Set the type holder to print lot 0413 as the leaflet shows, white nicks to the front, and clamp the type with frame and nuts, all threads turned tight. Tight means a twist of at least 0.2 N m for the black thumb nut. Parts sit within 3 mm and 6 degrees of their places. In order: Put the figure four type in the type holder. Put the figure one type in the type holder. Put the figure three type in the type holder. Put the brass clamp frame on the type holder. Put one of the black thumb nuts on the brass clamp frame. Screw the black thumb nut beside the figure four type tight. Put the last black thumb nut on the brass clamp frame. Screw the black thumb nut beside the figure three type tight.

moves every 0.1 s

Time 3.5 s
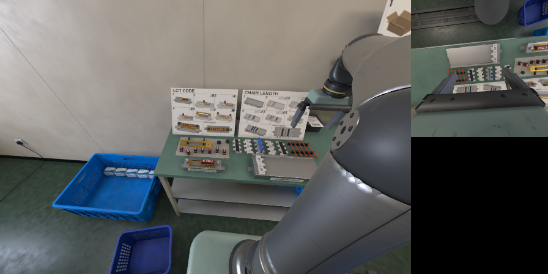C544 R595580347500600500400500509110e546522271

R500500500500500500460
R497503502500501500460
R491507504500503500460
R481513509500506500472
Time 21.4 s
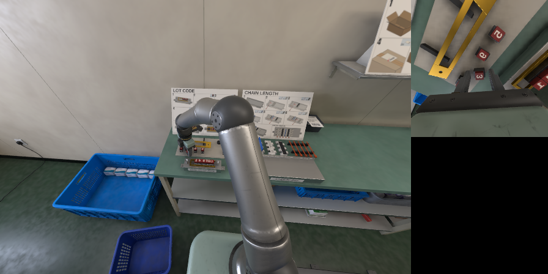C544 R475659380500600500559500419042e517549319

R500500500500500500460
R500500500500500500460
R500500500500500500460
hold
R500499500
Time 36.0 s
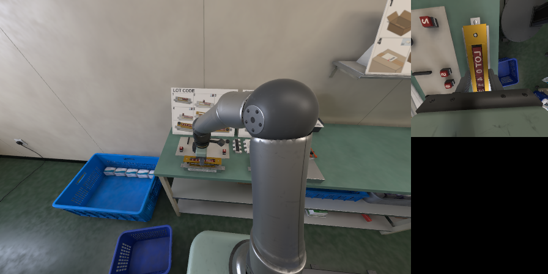C544 R497648357500600500492500400040e529530296

R500508500
hold
R500500500500499500500
hold
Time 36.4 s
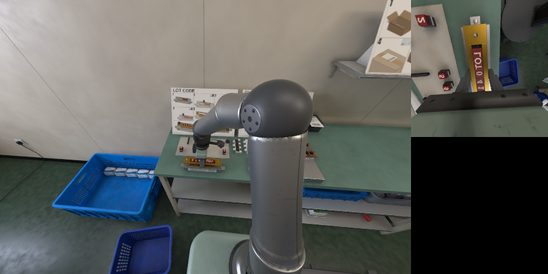C544 R497650357500600500493500400040e528531297

R500500500
R500501500500500500510
R500501500500500500506
hold
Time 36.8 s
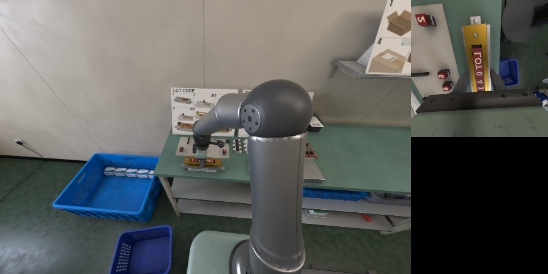C544 R497650357500600500493500400046e528531298

hold
R500499500
R500493500
R501486502
R507478508500499500500
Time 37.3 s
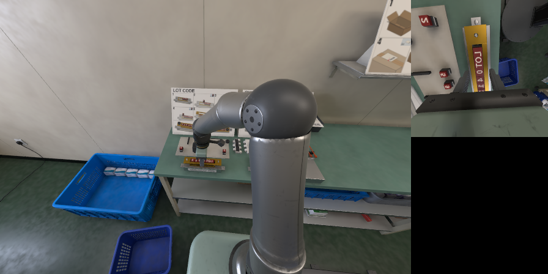C544 R497647358500600500493500400046e529530296

R515474517500498500500
R524483527500495500500
R530495534500493500500
R533501538500491500500
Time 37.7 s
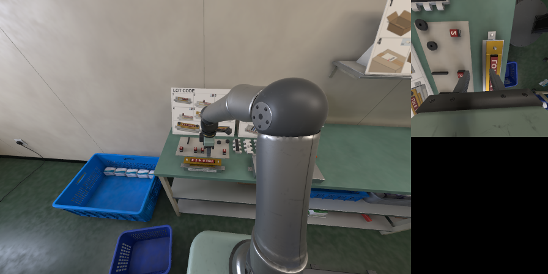C544 R507640368500600500500500400046e533531298

R533501538500490500500
R532501538500490499500
R532502538500489499500e509514524
R533502537500489500500e510516524
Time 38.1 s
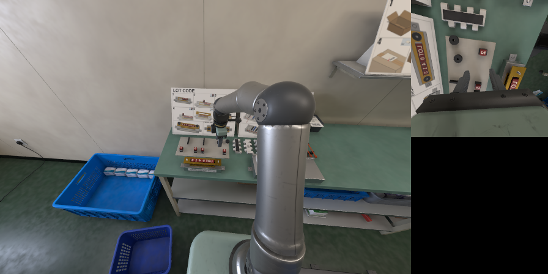C544 R521641385500600500516500401046e538537309

R532502537500490500500
R530507535501491500500
R526514530501493500500
R517520519501495500500
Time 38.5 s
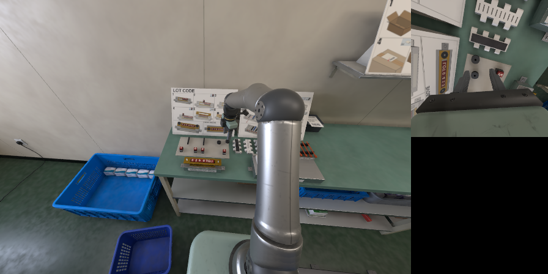C544 R534644400500600500530500404046e544546320

R507523509501496500500
R501518502
R500512500
R500506500500500500500
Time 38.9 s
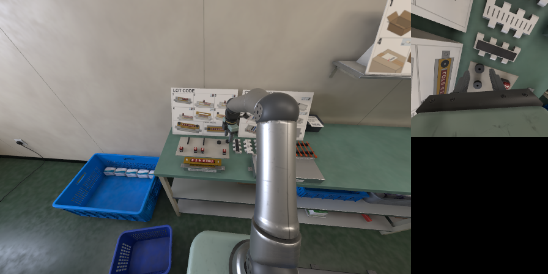C544 R536652403500600500533500406046e545549324

R500502500
hold
hold
R500504500500499500500
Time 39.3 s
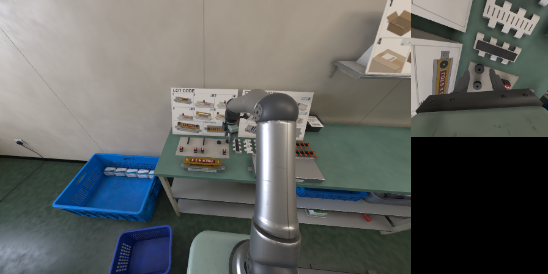C544 R536652403500600500533500406046e545550324

R499509500500498500500
R499513500500498500500
R500515500500498500500
R500512500
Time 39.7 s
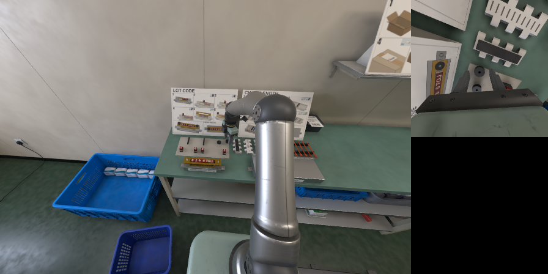C544 R536657403500600500536500407046e545552326

R500508500
hold
hold
hold
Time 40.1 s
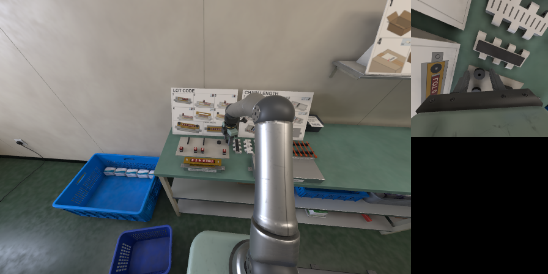C544 R536659403500600500536500407046e545553327

R500500500500500500460
R500500500500500500460
R500500500500500500465
hold
R500496500
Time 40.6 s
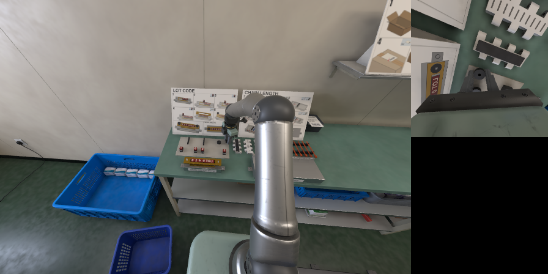C544 R536659403500600500536500407026e545553327

R500489500
R500476500500498500500
R500462500500495500500
R497458491500490500500
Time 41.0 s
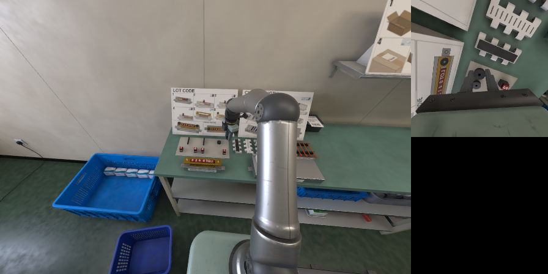C544 R536649403500600500540500408026e546549323

R491465476500483500500
R485477462499477500500
R482490454499474500500
R480498451500472500500
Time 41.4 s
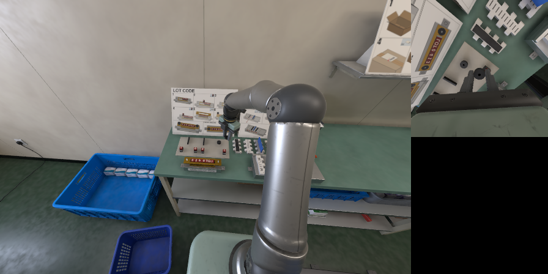C544 R530639388500600500567500425026e546537310

R480500451500472500500
R481500451499474500500
R481500452499476500500
R483501458500480500500
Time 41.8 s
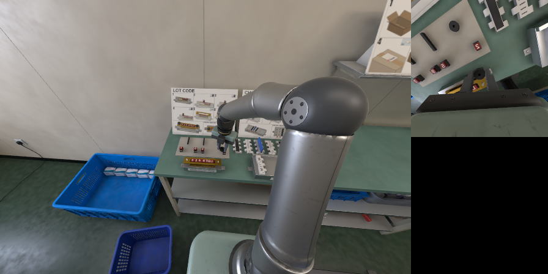C544 R522639366500600500591500458026e545529295

R486503466500486500500
R491506477499492500500
R495508489
R499507497
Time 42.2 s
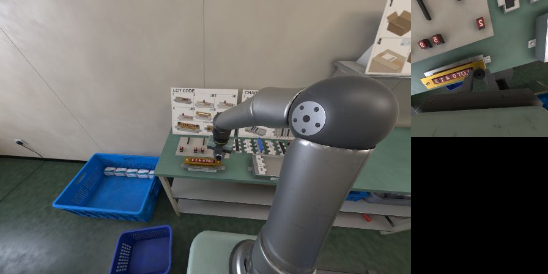C544 R518641356500600500596500471026e544526289

R500504500
hold
hold
hold
R500501500
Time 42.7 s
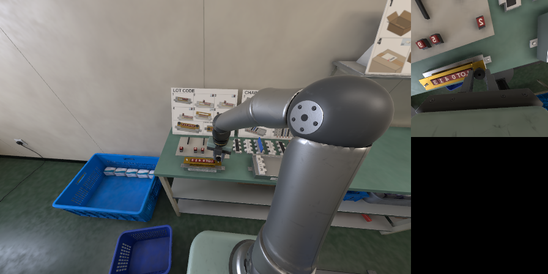C544 R518642355500600500596500471026e544527290

R500503501
R500505501
R500506500
R500505499
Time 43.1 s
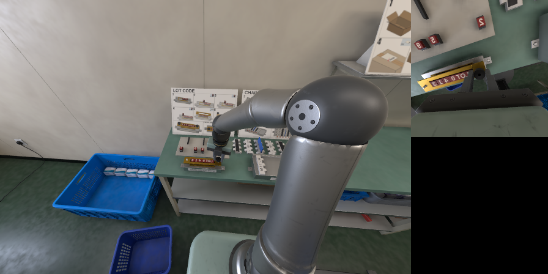C544 R518644356500600500596500471026e544527291

R500506500500503500500
R500504500500520500500
R500501500500539500500
R500501500500552500500
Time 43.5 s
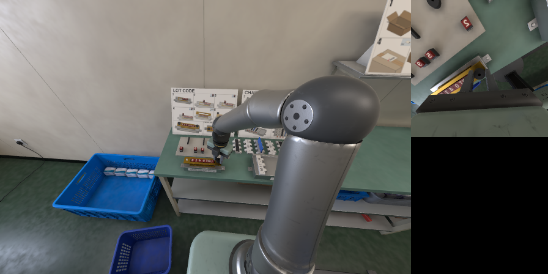C544 R518645356500600500577500436026e542527292

R500501501500557500500
R500501501500558500500
R500501501500559500500
R500501501500559500500
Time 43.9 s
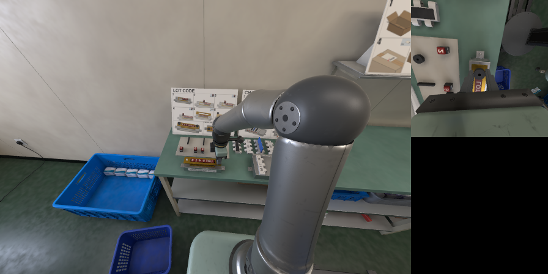C544 R518645356500600500498500400026e539527291

R500500501500559500500
R500500501500559500500
R500500501500559500500
R500500501500559500500
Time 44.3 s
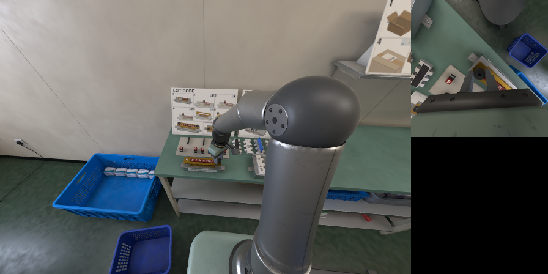C544 R518645356500600500420500439026e535527290

R500500501500559500500
R500500501500559500500
R500500501500559500500e488500498
R500500501500559500500
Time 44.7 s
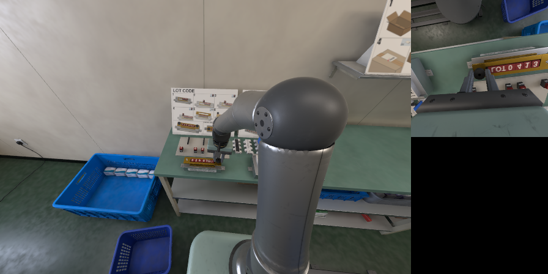C544 R518645356500600500403500525026e531527289

R501500500500559500500
R501500500500559500500
R500500500500559500500
R500500500500559500500
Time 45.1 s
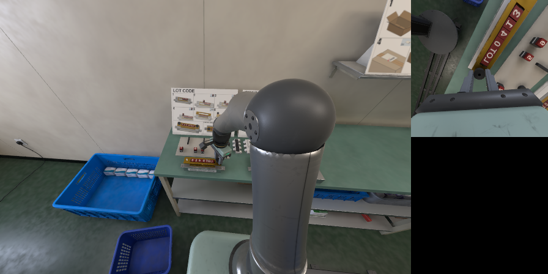C544 R518645356500600500459500591026e527527288

R500500500500559500500
R500500500500559500500
R500500500500558500500
R500500500500554500500
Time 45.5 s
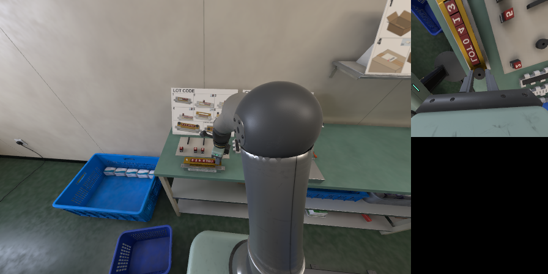C544 R518645356500600500545500589026e524528287

R500500500500547500500
R500500500500528500500
R500500500500510500500
hold
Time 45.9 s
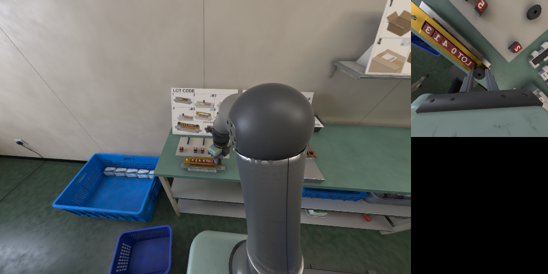C544 R518645356500600500573500569026e521528287

hold
R500500500500500500510
hold
hold
